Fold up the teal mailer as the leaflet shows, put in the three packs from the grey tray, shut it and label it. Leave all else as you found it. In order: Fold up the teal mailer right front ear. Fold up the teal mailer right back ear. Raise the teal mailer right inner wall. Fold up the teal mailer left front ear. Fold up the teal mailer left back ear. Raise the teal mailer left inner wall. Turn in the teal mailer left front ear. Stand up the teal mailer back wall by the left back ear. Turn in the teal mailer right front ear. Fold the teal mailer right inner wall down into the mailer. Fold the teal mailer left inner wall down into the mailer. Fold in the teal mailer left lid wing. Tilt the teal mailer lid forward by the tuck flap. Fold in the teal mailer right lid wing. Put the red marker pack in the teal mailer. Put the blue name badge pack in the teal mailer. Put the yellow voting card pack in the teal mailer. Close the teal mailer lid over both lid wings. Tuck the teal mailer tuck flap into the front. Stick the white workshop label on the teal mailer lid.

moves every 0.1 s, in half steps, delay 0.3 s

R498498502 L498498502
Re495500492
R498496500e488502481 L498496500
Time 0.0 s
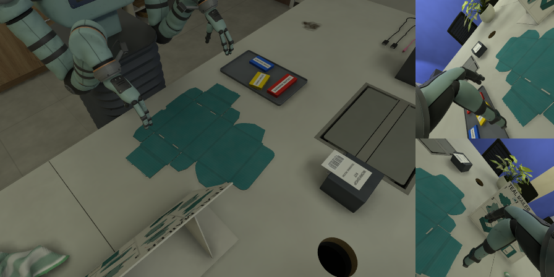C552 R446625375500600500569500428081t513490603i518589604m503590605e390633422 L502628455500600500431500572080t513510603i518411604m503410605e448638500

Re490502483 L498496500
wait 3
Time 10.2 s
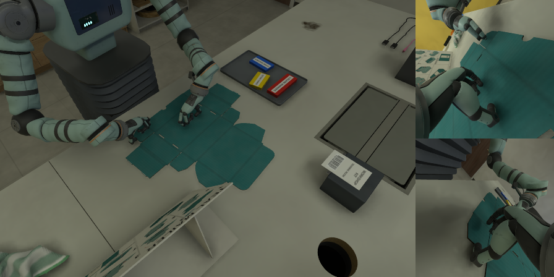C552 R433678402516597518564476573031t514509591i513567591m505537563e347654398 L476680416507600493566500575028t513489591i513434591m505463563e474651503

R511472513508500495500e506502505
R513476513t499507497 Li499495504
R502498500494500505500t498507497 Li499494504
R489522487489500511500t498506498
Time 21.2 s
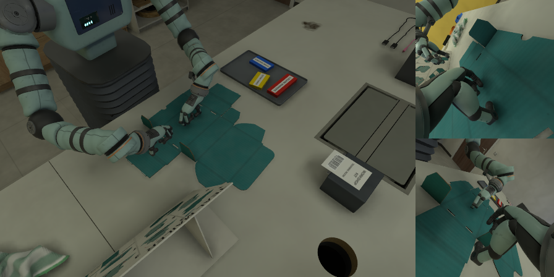C552 R452666376515597517565477572028t513511590i513567591m505537563e367642382 L476681417508600494566499575022t512485589i514437589m505463562e473650503

R462530483
R483526493496500504500
R498524500495500506500
R504518504
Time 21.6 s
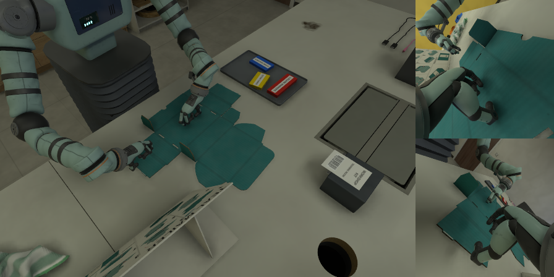C552 R438675370515597517565477573028t513511590i513567591m505537563e358644383 L476681417508600494566499575022t512485589i514437589m505463562e474650503

R509512507
R513506513
R515504517e511510513
R511500511504500498500
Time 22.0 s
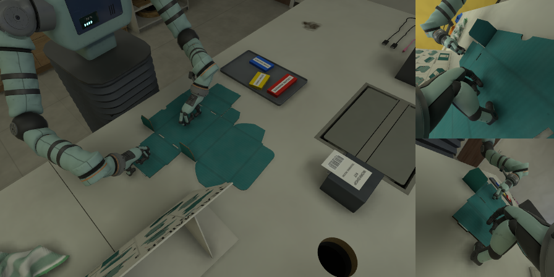C552 R437680370513598515565480573028t513511590i513567591m505537563e359645384 L476681417508600494566499575022t513485589i514437589m505463562e474650503

R507494507508500495500
R506488505507500493500t500503500
R506482505507500493500
R507476507t500505499
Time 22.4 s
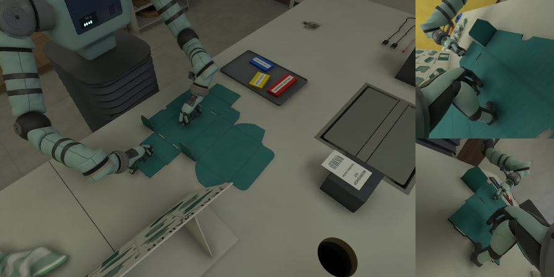C552 R438679372514598516565479573030t513509591i513567591m505537563e360646386 L476681416508600494566499575023t513486590i514437589m505463562e474650503

R511472511t500506498
R515470515500500500500
R518470521498500502500t500507497
R520474524t499508497
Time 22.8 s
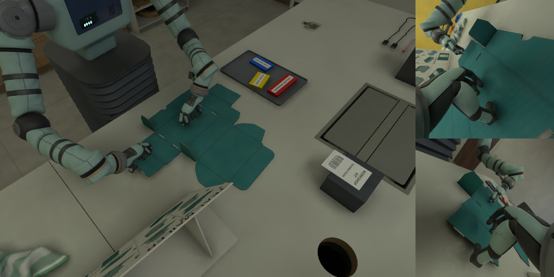C552 R439676372517597519565475572031t513508592i513567591m505537563e359645385 L476681416508600495566499575023t513486590i514437589m505463562e474650503

R520482522500498502500t500508497
R502502502502498500500
R482520479504500498500t500506498
R484518481
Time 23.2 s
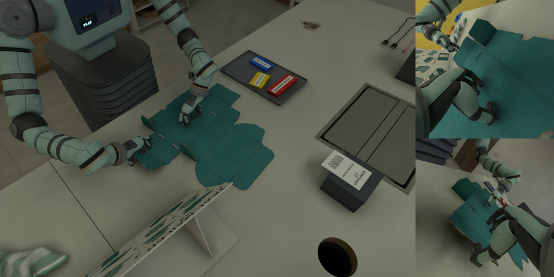C552 R440669374515597517565477572029t513510591i513567591m505537563e360643382 L476681416508599495566499575023t513486590i514437589m505463562e474650503

Rt500499500
R500500498t500496501
Rt500495502
R500504498
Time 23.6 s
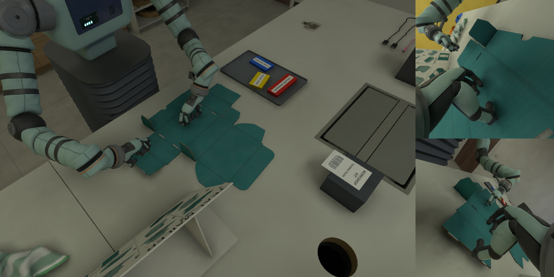C552 R438671372516597518565476572023t513516589i513567591m505537563e358643383 L476681417508600494566499575023t512486590i514437589m505463562e474650503

R498532496
R498558496498500502500
R504542504e512516519
R509510509e509510511
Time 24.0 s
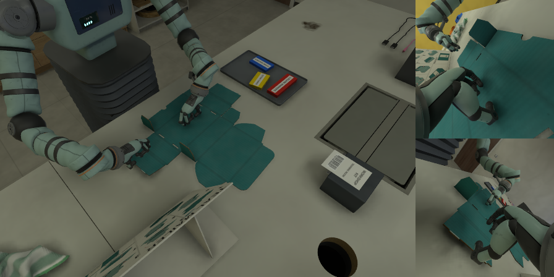C552 R438673371516597518565476572027t513512590i513567591m505537563e358644384 L476681417508600494566499575023t512486590i514437589m505463562e473650503

R507494509506500495500
R504482504511500491500
R504472502511500491500
R506466503507500493500
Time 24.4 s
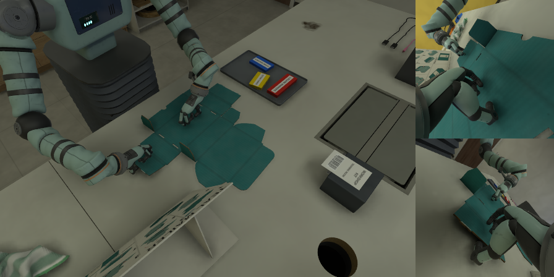C552 R438679372515597518565477572028t513512591i513567591m505537563e360646386 L476681417508600494566499575023t512486590i514437589m505463562e473650503

R511464511502500498500
R515464517496500504500
R522468522493500507500
R526470528494500505500
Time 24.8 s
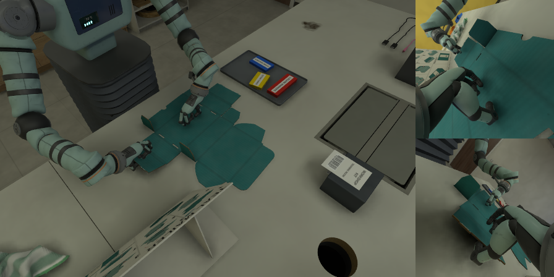C552 R440673373521595524563468571028t513511591i513567591m505537563e359646385 L476681417508600494566499575023t512486590i514437589m505463562e474650503

R531462531
R533452537502500498500
R538452541507500493500e527502506
R542458545513500491500e531508513
